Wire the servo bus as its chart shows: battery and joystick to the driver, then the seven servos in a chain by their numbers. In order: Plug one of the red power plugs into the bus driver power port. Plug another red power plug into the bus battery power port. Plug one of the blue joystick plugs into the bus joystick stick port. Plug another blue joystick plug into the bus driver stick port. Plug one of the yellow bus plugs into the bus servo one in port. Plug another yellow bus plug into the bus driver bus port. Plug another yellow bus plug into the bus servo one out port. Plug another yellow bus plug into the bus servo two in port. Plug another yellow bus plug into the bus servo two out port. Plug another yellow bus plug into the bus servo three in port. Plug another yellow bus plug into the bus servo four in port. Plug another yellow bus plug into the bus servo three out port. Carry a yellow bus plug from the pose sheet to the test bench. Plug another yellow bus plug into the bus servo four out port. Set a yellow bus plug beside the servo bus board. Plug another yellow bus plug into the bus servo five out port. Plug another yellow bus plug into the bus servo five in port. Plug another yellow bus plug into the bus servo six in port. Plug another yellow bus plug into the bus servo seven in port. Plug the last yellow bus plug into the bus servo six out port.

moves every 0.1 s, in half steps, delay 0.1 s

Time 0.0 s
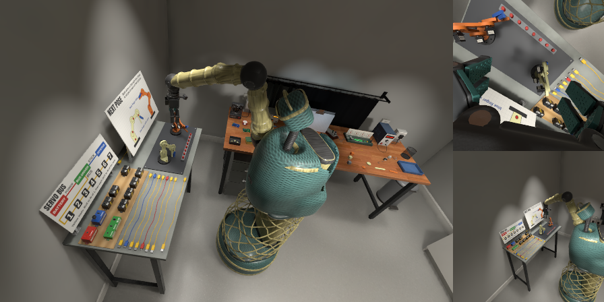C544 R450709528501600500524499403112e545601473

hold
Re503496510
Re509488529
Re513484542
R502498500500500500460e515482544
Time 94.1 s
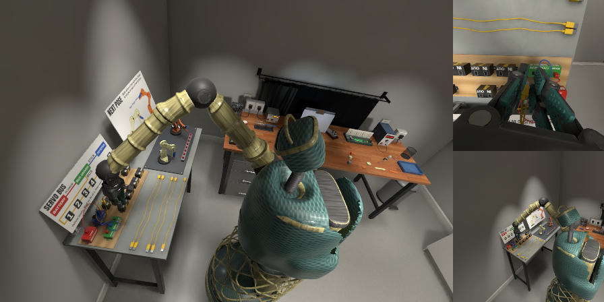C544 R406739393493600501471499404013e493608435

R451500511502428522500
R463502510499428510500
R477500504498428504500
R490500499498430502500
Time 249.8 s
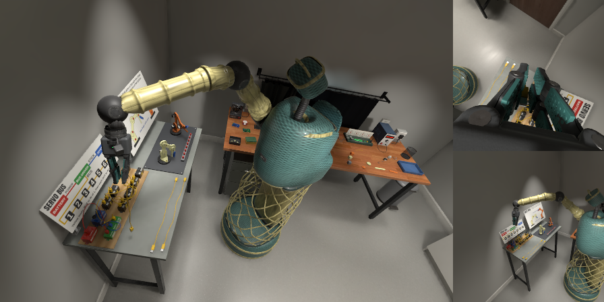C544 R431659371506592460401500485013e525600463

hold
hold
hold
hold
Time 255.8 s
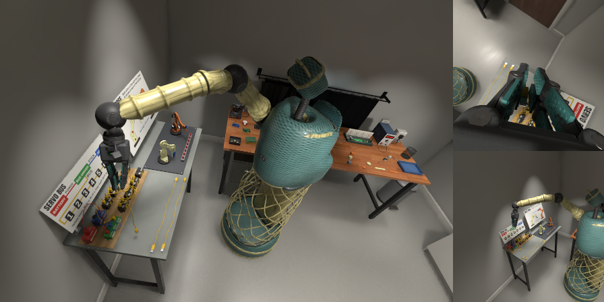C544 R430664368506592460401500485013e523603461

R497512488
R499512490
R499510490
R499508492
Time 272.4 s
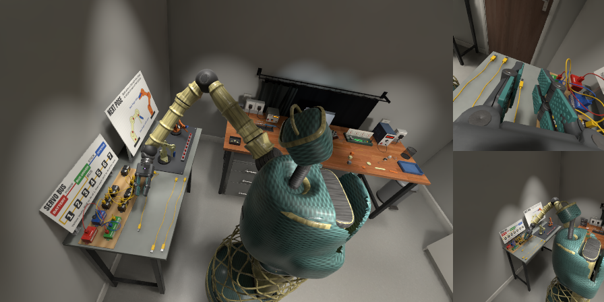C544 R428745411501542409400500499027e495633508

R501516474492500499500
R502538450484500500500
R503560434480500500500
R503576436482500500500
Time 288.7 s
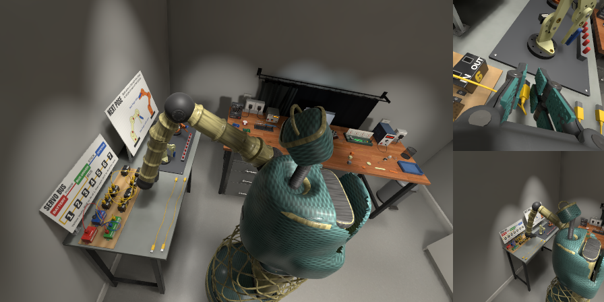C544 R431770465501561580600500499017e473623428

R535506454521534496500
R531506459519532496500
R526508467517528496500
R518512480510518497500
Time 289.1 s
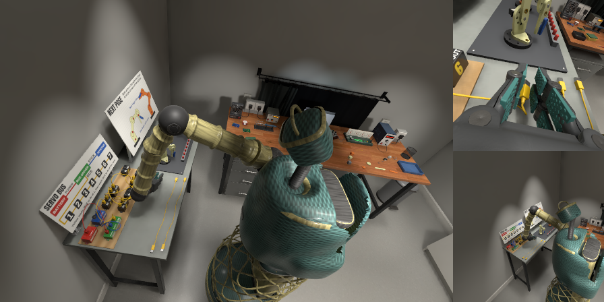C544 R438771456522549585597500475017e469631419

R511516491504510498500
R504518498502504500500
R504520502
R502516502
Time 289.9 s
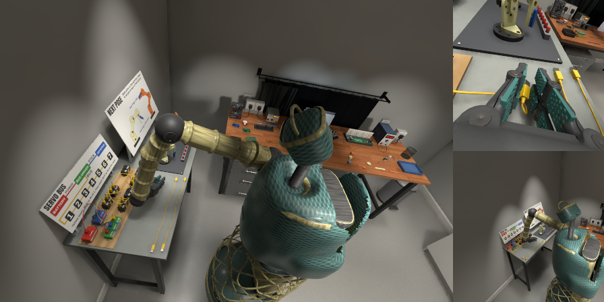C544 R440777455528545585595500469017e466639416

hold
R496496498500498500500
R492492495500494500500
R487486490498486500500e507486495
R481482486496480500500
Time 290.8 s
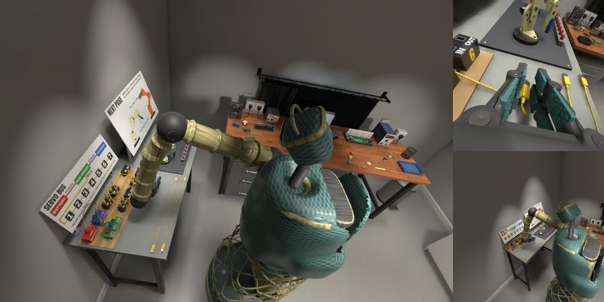C544 R434773451510548587599500489017e469634411

R472504481498466500500e504492500
R477508485498472500500e496498522
R483512492498484500500e494504519
R492516497498492500500e493510507
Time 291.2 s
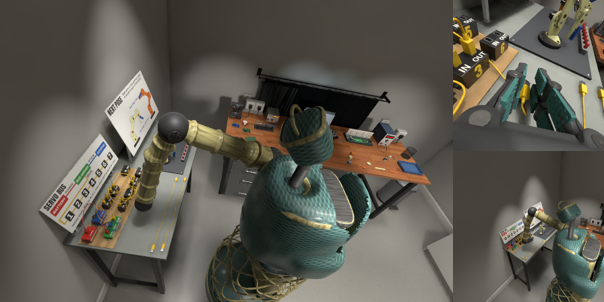C544 R428774446489549586599499513017e470632410

R498514500e496510500
R500508500e498506498
Re498504500
R500500500500500502513
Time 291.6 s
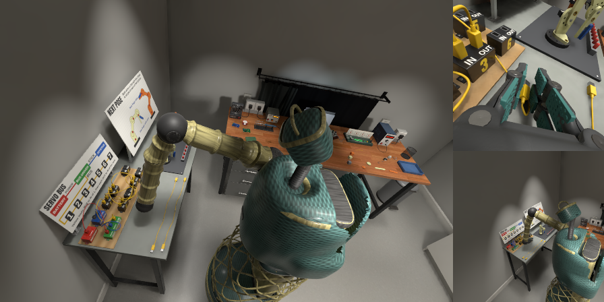C544 R427777446486550585599499517017e469634411

hold
R502500500500500500500
hold
R500498500
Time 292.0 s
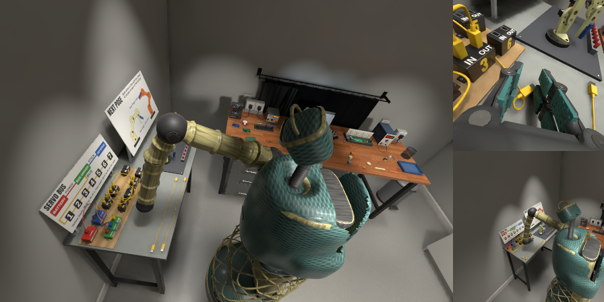C544 R427777446485550585599500517030e469634411

R500494500
R500488498
R500478498
R500470500
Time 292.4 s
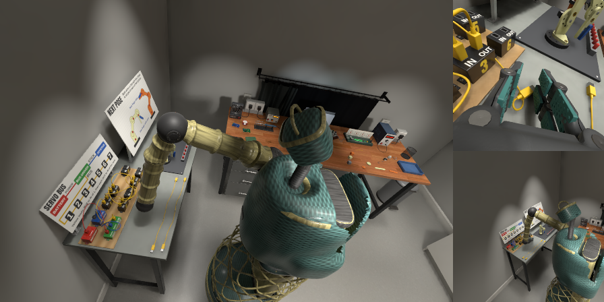C544 R427776446485550585599500517030e470633411

R500466500e513472510
R500466500
R500474500
R500484500
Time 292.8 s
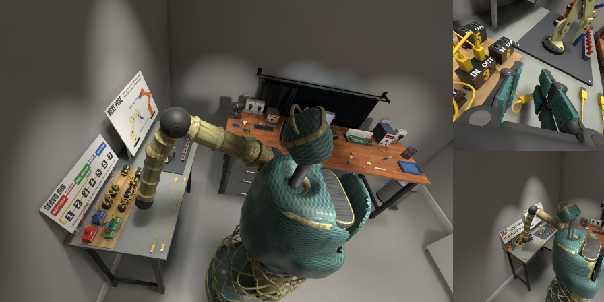C544 R427769446485550585599500517030e473627412

hold
R500498500
hold
hold
R500490500500500500497
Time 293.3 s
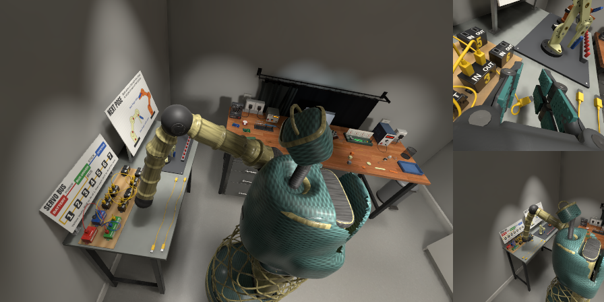C544 R427767446485550585599500517030e473625412

R500480498500502500500
R505468492500506500500
R508460481502516500500e513478506
R517466456504536500500
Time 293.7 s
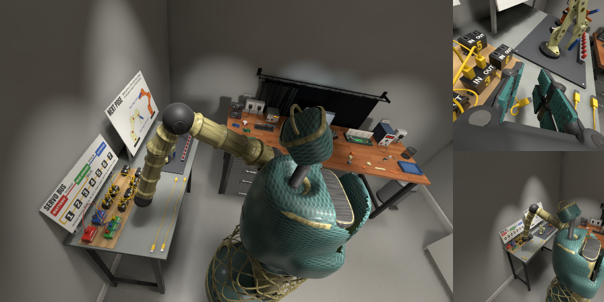C544 R427763446487550586599500515027e475623412

R528482431504556498500
R534494411506570499500e473548487
R537500400506578497500e467560492
R542502398506580497500e466564496
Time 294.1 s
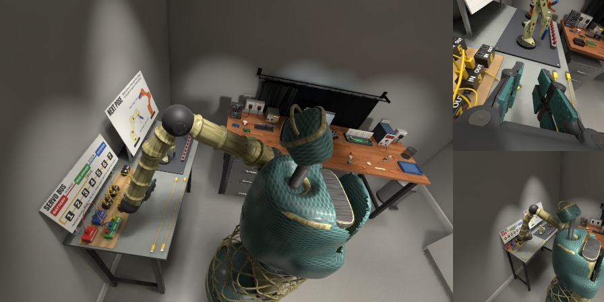C544 R432758433518547586598500479027e474626411

R542500398506582497500
R540500398505582494500
R538500396503582494500
R538502396503582494500
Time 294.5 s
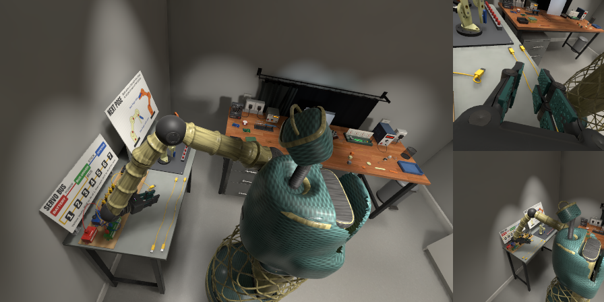C544 R441758411564544563570500429027e468638410

R538500396503582492500
R538500396501584492500
R536500397501584492500e492504557
R531498407499584492500
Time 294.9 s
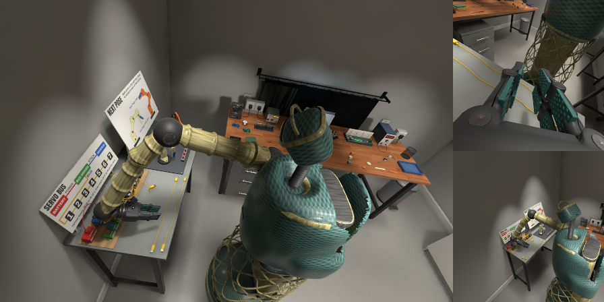C544 R449758389590540517519500402027e465643415

R525498420499584492500
R514498445497584494500
R506500468496584496500
R497498488496584496500
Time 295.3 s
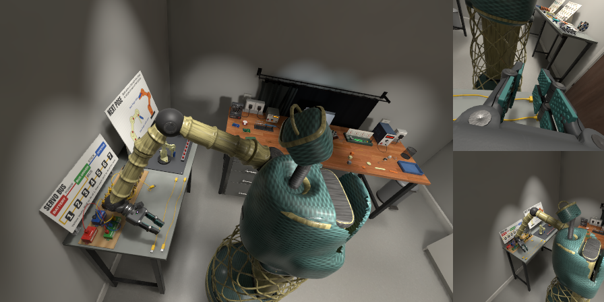C544 R455758372586535463461500408027e464640430

R496498498496582496500
R494500499494582495500e529486632
R494500499494582497500
R494500501494580497500
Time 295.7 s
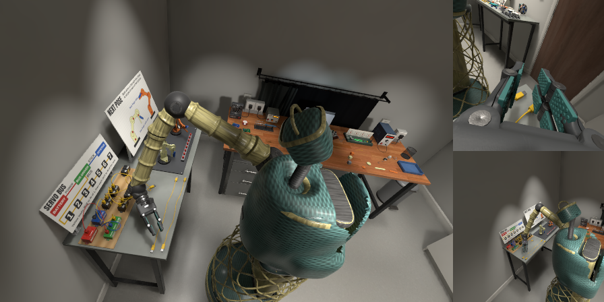C544 R454758370551530420416500446027e469636456

R496502502494576499500e539536653
R498516502496562500500
R498534498498548498500
R499552492500530498500
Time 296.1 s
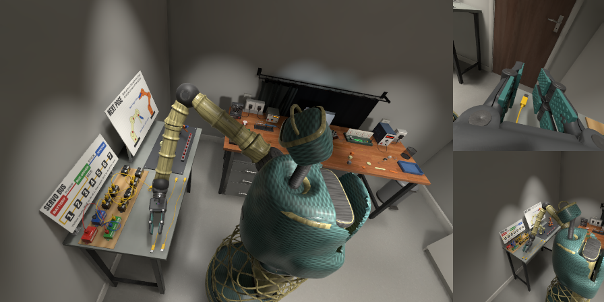C544 R453759369504526403400499496027e475643485

R501566490500514500500
R499560492
R501542494
R502520496
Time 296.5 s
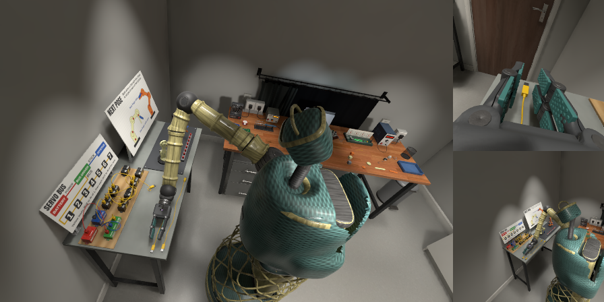C544 R453771367491525404400500510027e473660493

hold
hold
hold
R498500496
R497502492
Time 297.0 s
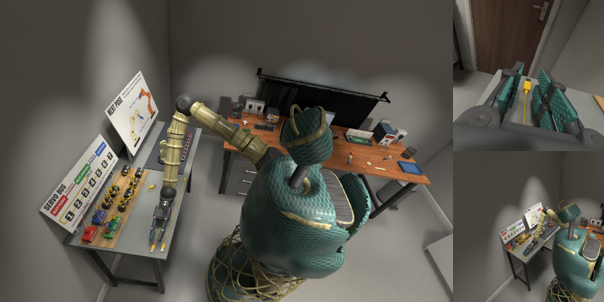C544 R453773367490525404400500510027e473662492

R494504483
R493504477
R493504477
R494506481
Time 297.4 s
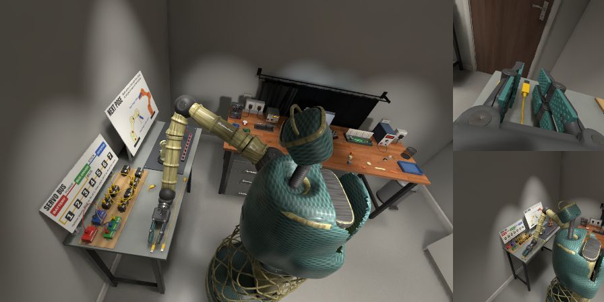C544 R452774364490525404400500510027e471664490

R497510488
R499512492
R498510496
R498506498
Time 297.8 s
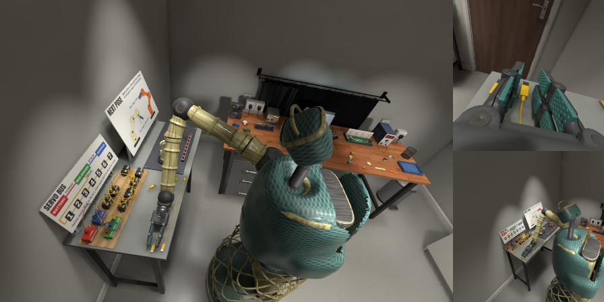C544 R451776361490526404400500510027e469666488

R500502498
hold
hold
R500500500502500498473
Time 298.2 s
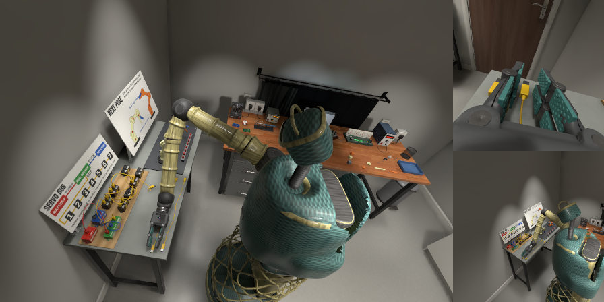C544 R451777361490525404400500510027e469667487

hold
R500500500500500500500
hold
hold
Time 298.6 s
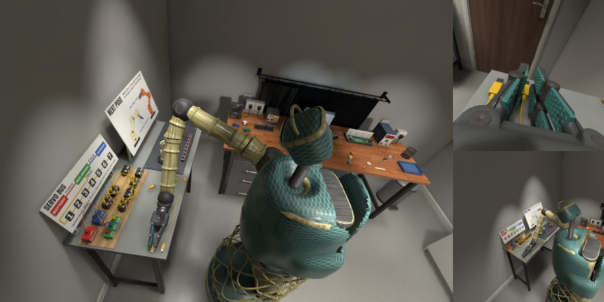C544 R451777361491526404400500510013e469666487

hold
R500488500e502486498
R502470504e508470503
R503444510e519450512
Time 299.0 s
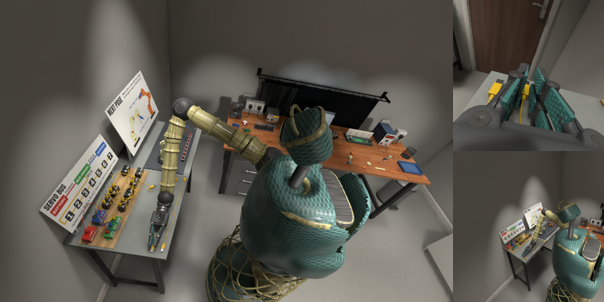C544 R451775361490526404401500510013e469666487

R504422519e532430524
R504406535502500500500e547412533
R506402553504500500500e562402543
R507414567510498499500e571400546
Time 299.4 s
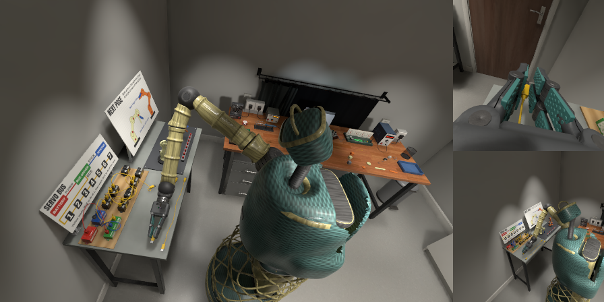C544 R451758367490527404401500511013e476651492

R505426577516498498500e578396537
R505434581523498496500e586400538
R507436583527498497500e595400535
R506436587530500497500e597394517
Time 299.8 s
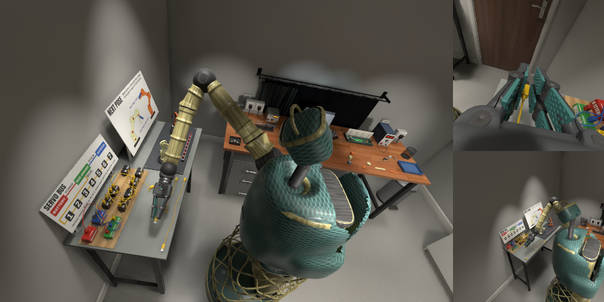C544 R453742384491539408401500510013e493630502

R506438587533500496500e595386493
R504438591533498496500e595386474
R501444601535498496500e593380446
R500450611539498496500e582374411
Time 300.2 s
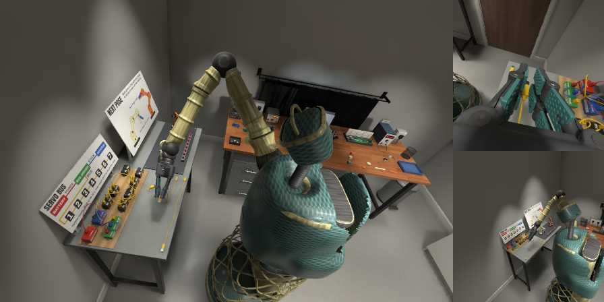C544 R454729403492559419400500510013e514608504

R497458618539500494500e569384389
R494466622539500494500
R492474624539498494500
R488478627541498497500
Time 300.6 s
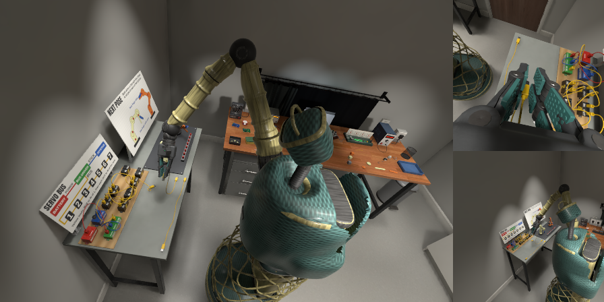C544 R454721429494578438400500510013e530585486

R475484616541498497500
R455492598541500495500
R425504576541500495500
R401516557539500496500
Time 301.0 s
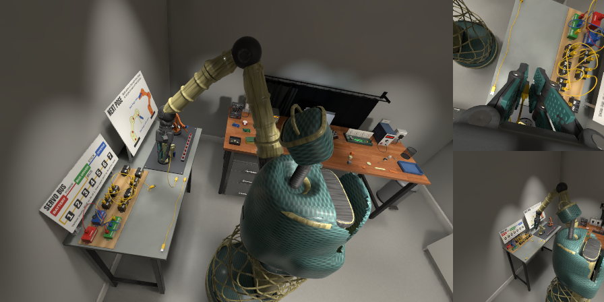C544 R447718452496592461400500510013e531577465

R386526544539500496500
R382532533539500496500
R378538525540498498500
R379544519540498498500e396578402
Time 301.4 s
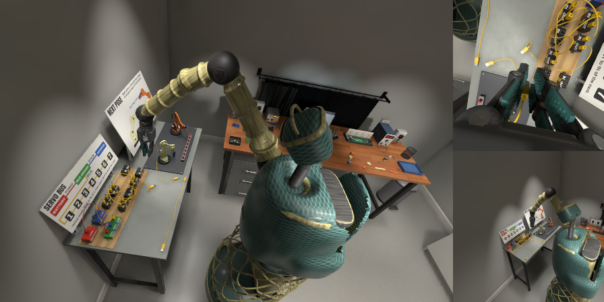C544 R423723461500599487400501510013e510584442

R380550515538500498500e400590408
R382554515538500498500e402604406
R390558512534498500500e411610418
R403564507528498499500
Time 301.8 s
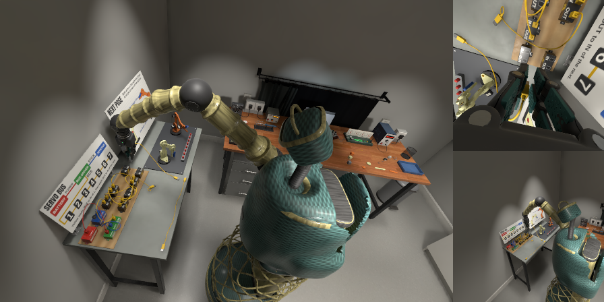C544 R397734465502599515400501510013e489603422

R429576506518498500500
R453586505510498501500
R475586503
R492580499
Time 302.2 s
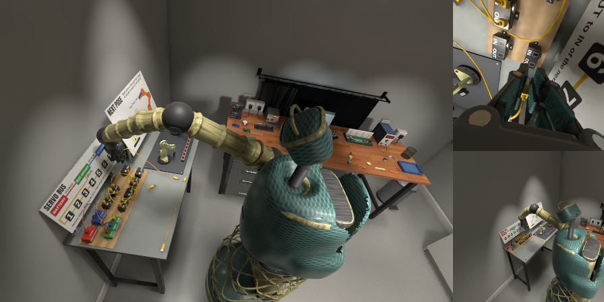C544 R384750467503597526400501509013e474624414

R500560496
R502540496
R500518498
hold
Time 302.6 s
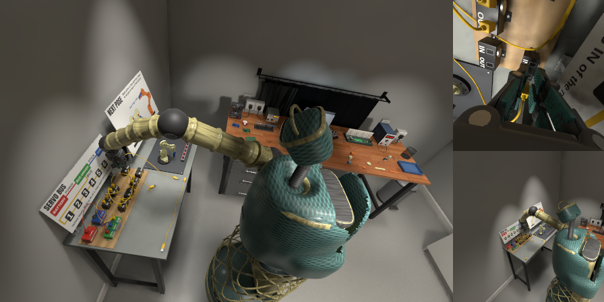C544 R383761467502597526400500509013e470632414

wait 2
R500502500
R500506500
R500510500502500500500
R498510502
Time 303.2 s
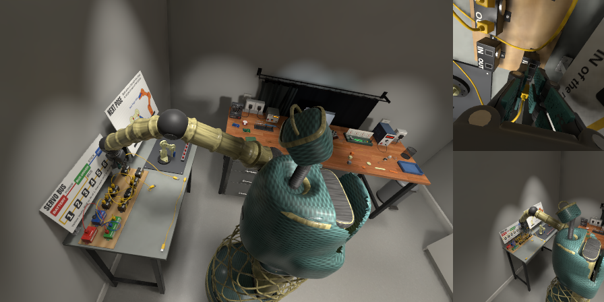C544 R383762467502597526400500509013e469633415

R498510502502502500500
R498508502
R498510500502500500500
R498510500
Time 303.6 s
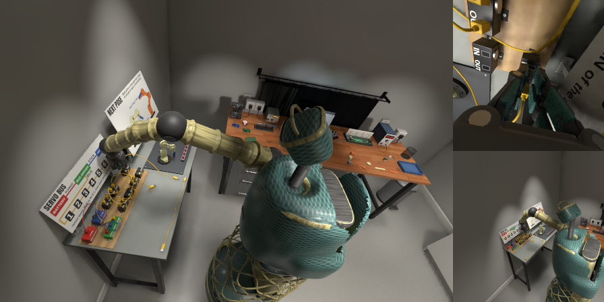C544 R383764467503596527400500510013e468635414

R500510500
R500510500
R500512500
R500512498
